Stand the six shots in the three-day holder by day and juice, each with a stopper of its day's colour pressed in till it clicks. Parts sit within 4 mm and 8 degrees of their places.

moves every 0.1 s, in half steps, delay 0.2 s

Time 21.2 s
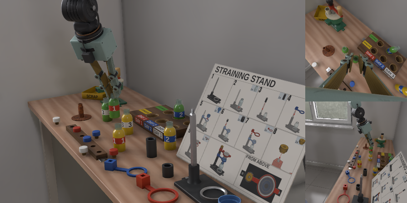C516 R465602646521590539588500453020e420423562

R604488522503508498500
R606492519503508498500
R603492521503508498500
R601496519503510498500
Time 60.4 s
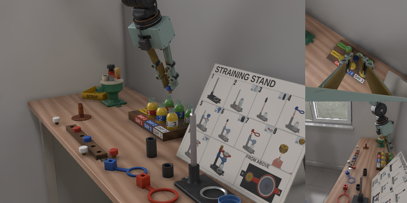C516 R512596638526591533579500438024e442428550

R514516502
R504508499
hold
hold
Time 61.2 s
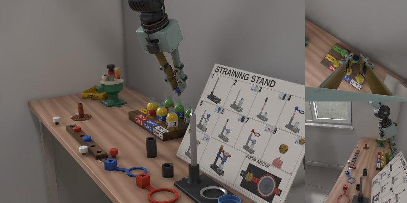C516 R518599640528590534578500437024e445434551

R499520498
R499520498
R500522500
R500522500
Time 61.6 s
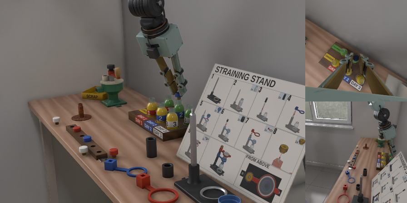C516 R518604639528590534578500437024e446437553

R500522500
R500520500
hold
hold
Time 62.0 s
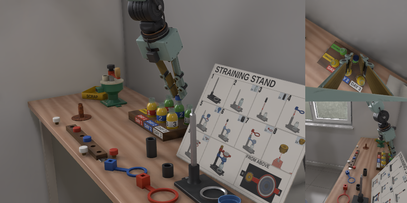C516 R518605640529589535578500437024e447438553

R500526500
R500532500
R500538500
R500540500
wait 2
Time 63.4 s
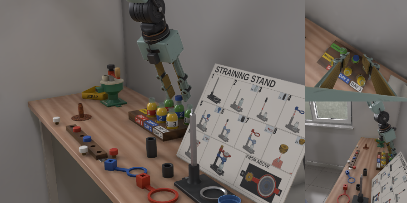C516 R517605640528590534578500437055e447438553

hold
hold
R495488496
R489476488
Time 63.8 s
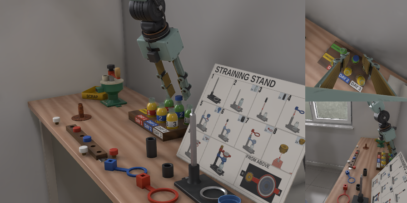C516 R518606640527590534578500437055e447438553

R473474468
R458482447
R445492431
R436500423
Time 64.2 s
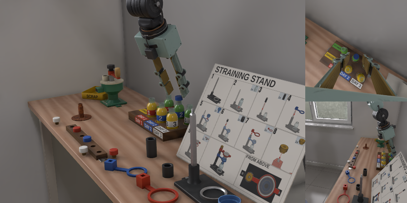C516 R515602637528590534578500437055e445433551

R434512419
R434514419
R434518417
R434518419
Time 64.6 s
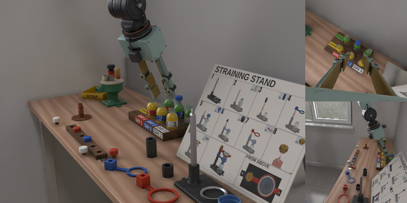C516 R500602619529589535577500437055e441421546

R432522421495500503500
R432524421
R434524419
R435524421
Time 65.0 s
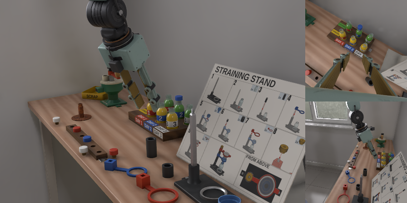C516 R488605604528589535578500437055e440418545

R435528421
R436530423
R445528431
R454528444
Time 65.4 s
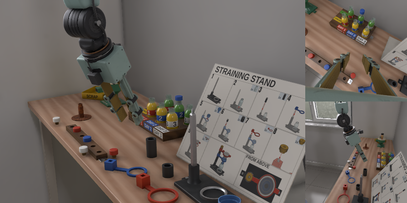C516 R475610588528590535578500437055e440417545

R468528461
R480524475
R491514487
R497506495
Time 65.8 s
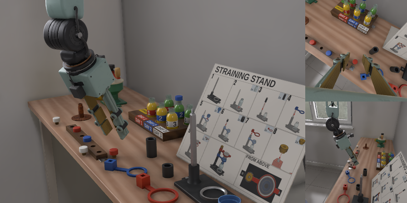C516 R464616575528590534578500437055e441423547

hold
R501502502
hold
hold
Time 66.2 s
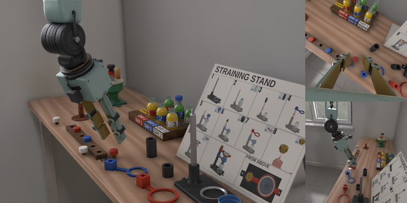C516 R463617574527590534578500437055e442423547

R500514500
R499526498
R500538500
R500538500500500500460
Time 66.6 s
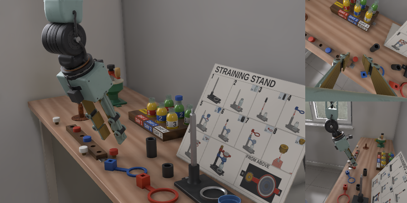C516 R463619574527590533578500437055e443426548

R500530500500500500460
R500518500500500500460
R500506500500500500460
R500502500500500500468
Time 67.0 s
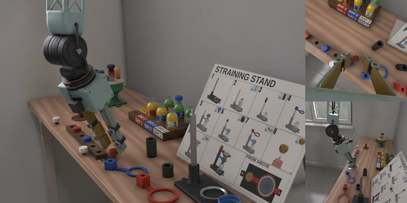C516 R463626574527590533578500437046e445431551

hold
hold
hold
hold
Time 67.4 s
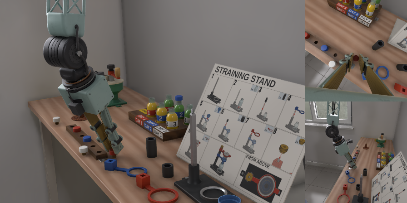C516 R463626574527590533578500437024e445432551

R500486500
R502470503
R510448518500498500500
R519438538
R532440560498498501500
R542446578
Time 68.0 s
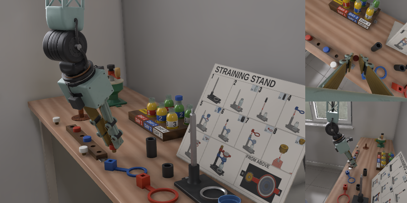C516 R465619576527590534578500437024e441423548

R550456589500498500500
R550460592
R551466594503496498500
R553470593
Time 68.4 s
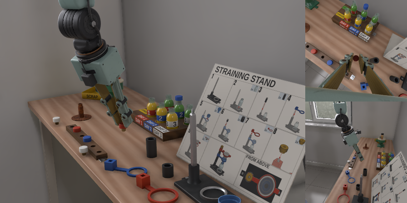C516 R474608593526591533579500438024e436416546

R553474593503498498500
R553476593503498498500
R554478594
R553478593
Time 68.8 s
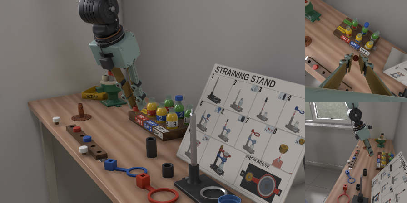C516 R485602612525591533580500440024e435417548

R551480594503498498500
R552484595
R552486598505498497500
R551488596
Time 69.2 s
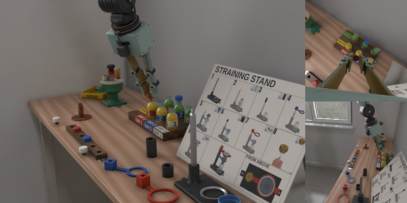C516 R496598632524591533581500441024e436423552

R548496586505498497500
R541506572
R528514551
R516520530
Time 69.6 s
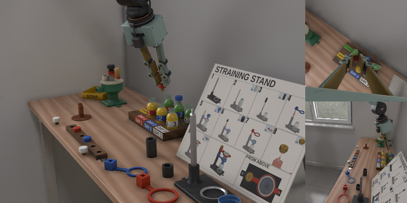C516 R506596651524591533581500442024e439434557

R508516514
hold
R500504497
R500502497
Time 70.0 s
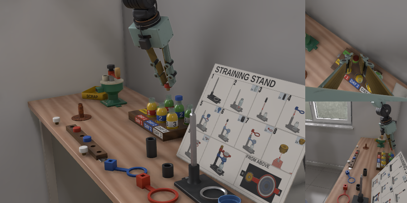C516 R509598657525590535581500442024e439439559

hold
hold
hold
R500508500
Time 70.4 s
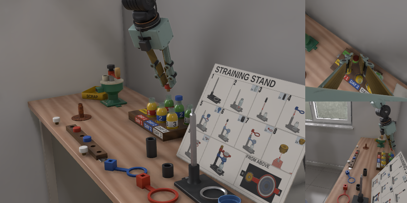C516 R509599656525590535581500442024e440439559

R500514500
R500520500
R500520500
R500522500
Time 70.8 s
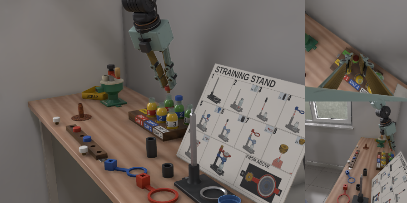C516 R509601657525590535581500442024e440440559

R500522500
R500522500
R500522500
R500526500
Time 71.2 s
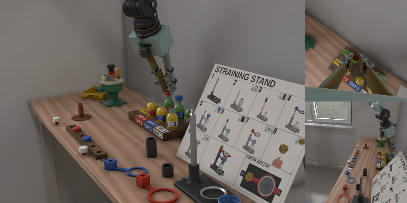C516 R509605656525590535581500442024e441444560

R500532500
R500536500
R500540500
hold
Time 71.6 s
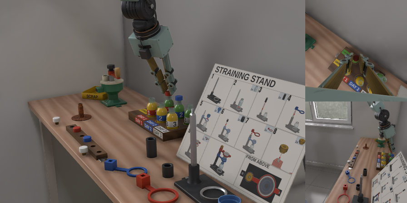C516 R509605656526590536581500442024e441444561

hold
R501532502
R501524502497500502530
R500514500
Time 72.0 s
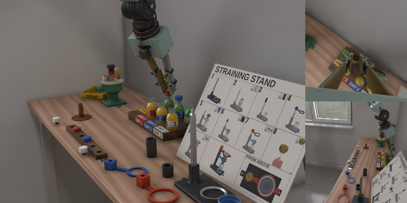C516 R509605656526589536581500442024e441444561

R500506500
R501492502
R500486500
R500496500
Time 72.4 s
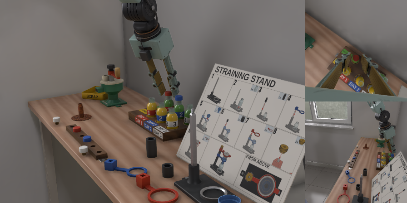C516 R509606656525590535581500442055e441444561

hold
hold
hold
R494490495
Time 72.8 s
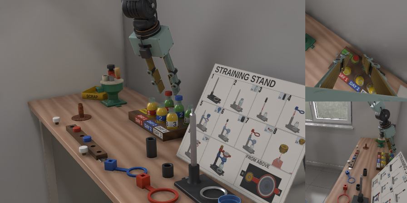C516 R509605656525590535581500442055e441444560

R485478486
R469472466
R450480447
R436490433498498501500
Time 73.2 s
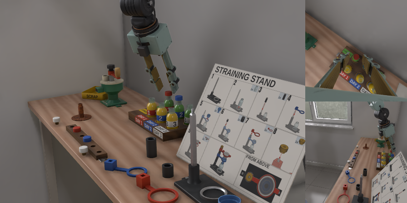C516 R507602654525590535581500442055e440441560

R427500424
R427510420497498502500
R424512419497498502500
R422514420497498502500
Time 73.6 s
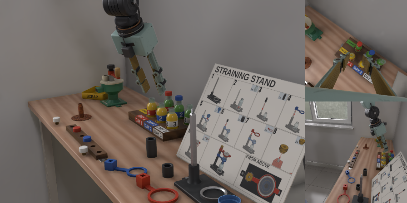C516 R492601638525590536582500443055e434426555

R422516420495498503500
R423516422
R426518422495496503500
R425522421
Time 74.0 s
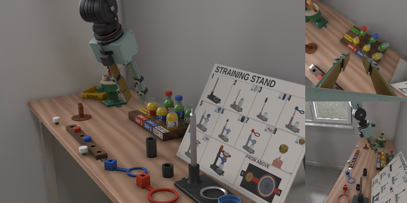C516 R476604621525590536583500444055e430419553

R425522421
R425520421497498502500
R424522424497496502500
R426526422497496502500
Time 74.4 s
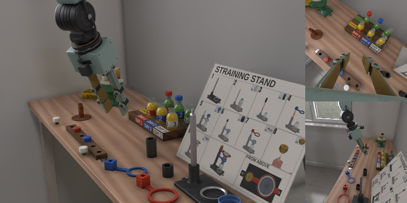C516 R461608604524590536584500445055e427416553

R427528424497496502500
R435528431
R444526441497498502500
R460526457
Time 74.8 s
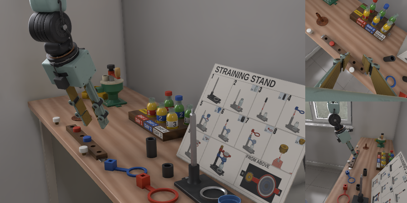C516 R447612590523590537585499447055e425417555

R474522474498498504500
R488514489
R497508495
hold
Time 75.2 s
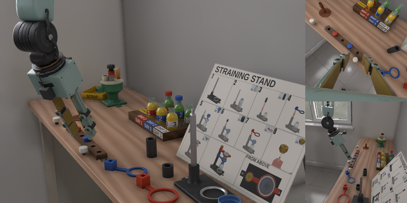C516 R440617582522590536586500448055e425423558

hold
hold
R500512500
R500526500
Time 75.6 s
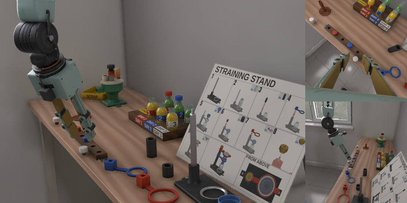C516 R440617582521591536586500448055e426423558

R500538500
R500540500502500499460
R501530502502500499460
R500518500500500500460
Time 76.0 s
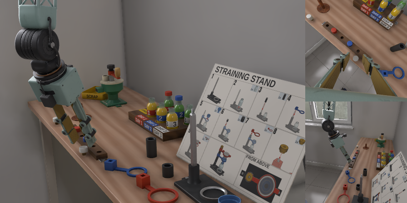C516 R440624582521591536586500448053e428430562

R500506500500500500460
hold
hold
hold
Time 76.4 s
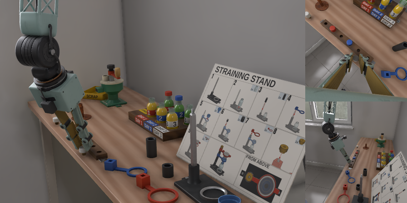C516 R440626582522591536586500448024e428432563

hold
R500486500
R503470500
R515446507
R534434518498502501500
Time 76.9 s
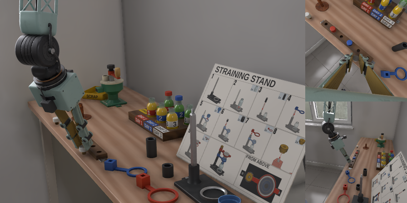C516 R440625582522591536586500448024e428431562

R559434529498506501500
R578442538500508500500
R590456545500508500500
R595462545500508497500
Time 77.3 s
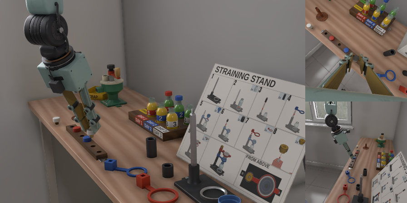C516 R451610587522591535584500445024e428416552

R598470546502510496500
R597474547502510496500
R597476547500508497500
R598478549500506497500
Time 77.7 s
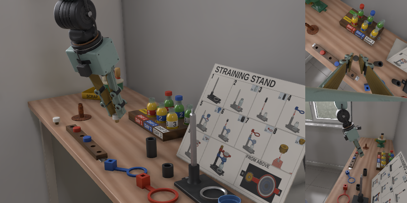C516 R468604595524591533581500441024e432412546

R598482549503506498500
R599484548503508498500
R598486546503506498500
R598486549502506496500
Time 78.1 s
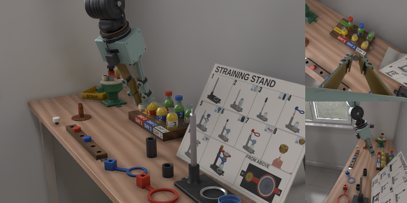C516 R489600606525591532578500437024e438414543

R598490549502506496500
R598492546503506498500
R594496539
R580500537504504495500
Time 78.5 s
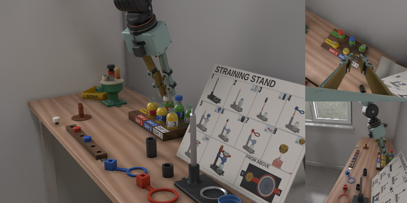C516 R512597617527592530575500434024e446421542

R556506527
R538512515
R521510505
R506508501
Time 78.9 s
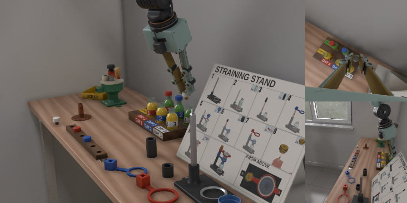C516 R525598623528591530574500432024e451428543

hold
hold
R500502500
hold
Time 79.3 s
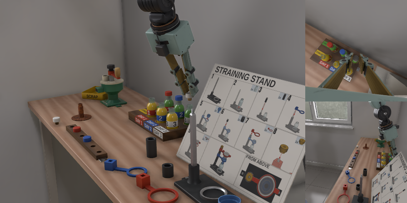C516 R526598623529591531574499432024e451429543

hold
R500506500501502502500
R500514500
R502522499
R500522500
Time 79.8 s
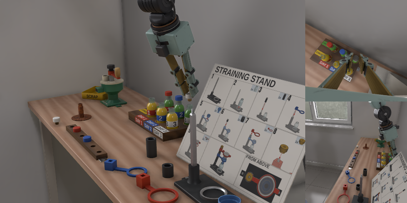C516 R526600623529591531573500432024e452430544

R500520500
R500522500
R500522500
R500522500
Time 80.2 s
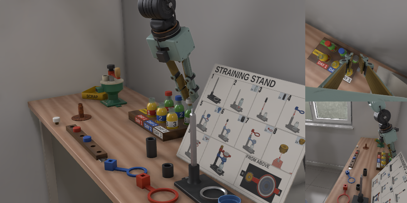C516 R526605623529591531573500432024e453434545

R500524500
R501530502
R501536502
R501540502
